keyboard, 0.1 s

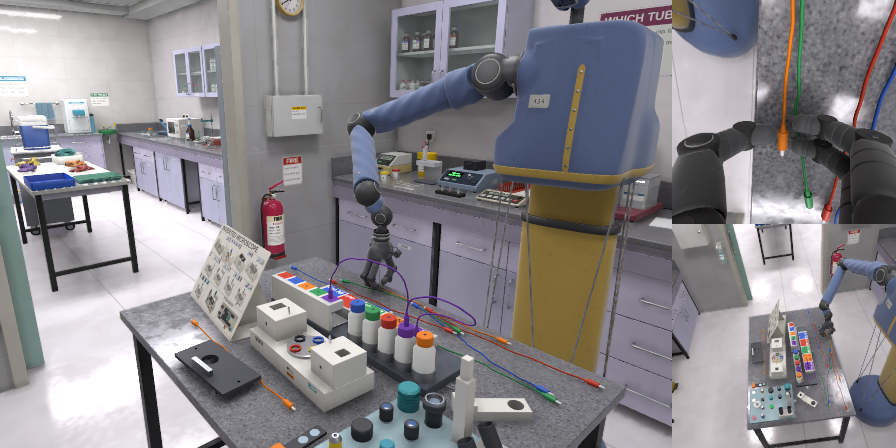R 157 677 1576, 0 100 0, -73 0 -68, 15, tips 0 -19 156, 15 19 159, -15 19 158. Base. Camera 690, 0 27 96, 100 1 0

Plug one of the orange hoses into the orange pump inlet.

> f4 z5 thumb 0 -3 1 index 0 2 1 middle 0 2 1
